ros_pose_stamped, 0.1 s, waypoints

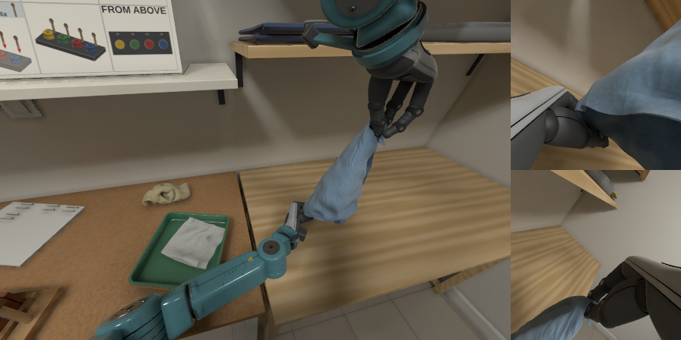R 403 -293 427, 1 -17 -98, 5 -98 17, 0, tips 16 41 124, 22 51 126, 3 45 123. L 472 -287 120, 5 -99 -15, -100 -5 0, 0, tips 15 -43 125, 22 -50 126, 7 -48 125. Base. Head -12 38. Camera 178 -18 552, 77 -16 -62, -21 -98 0
right_pose: {position: {x: 0.4033, y: -0.2927, z: 0.4274}, orientation: {x: 0.996, y: 0.026, z: 0.005, w: 0.087}}
right_gripper: {position: 0.0000}
right_thumb: {thumb_x: 0.0162, thumb_y: 0.0410, thumb_z: 0.1243}
right_index: {index_x: 0.0219, index_y: 0.0513, index_z: 0.1260}
right_middle: {middle_x: 0.0030, middle_y: 0.0451, middle_z: 0.1230}
left_pose: {position: {x: 0.4718, y: -0.2870, z: 0.1202}, orientation: {x: 0.550, y: -0.522, z: 0.472, w: 0.449}}
left_gripper: {position: 0.0000}
left_thumb: {thumb_x: 0.0149, thumb_y: -0.0432, thumb_z: 0.1255}
left_index: {index_x: 0.0219, index_y: -0.0498, index_z: 0.1255}
left_middle: {middle_x: 0.0070, middle_y: -0.0480, middle_z: 0.1250}
base: {forward: 0.0000, left: 0.0000, turn_left: 0.000}
head: {pan: -0.209, tilt: 0.664}

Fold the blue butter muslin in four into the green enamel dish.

right_pose: {position: {x: 0.4045, y: -0.2937, z: 0.4276}, orientation: {x: 0.996, y: 0.032, z: 0.005, w: 0.087}}
right_thumb: {thumb_x: 0.0187, thumb_y: 0.0697, thumb_z: 0.1102}
right_index: {index_x: 0.0186, index_y: 0.0291, index_z: 0.1151}
right_middle: {middle_x: 0.0048, middle_y: 0.0391, middle_z: 0.1199}
left_pose: {position: {x: 0.4719, y: -0.2796, z: 0.1205}, orientation: {x: 0.555, y: -0.524, z: 0.467, w: 0.446}}
left_thumb: {thumb_x: 0.0189, thumb_y: -0.0775, thumb_z: 0.1095}
left_index: {index_x: 0.0182, index_y: -0.0286, index_z: 0.1152}
left_middle: {middle_x: 0.0051, middle_y: -0.0389, middle_z: 0.1198}
base: {forward: 0.0000, left: -0.0003, turn_left: 0.000}
head: {pan: -0.212, tilt: 0.664}
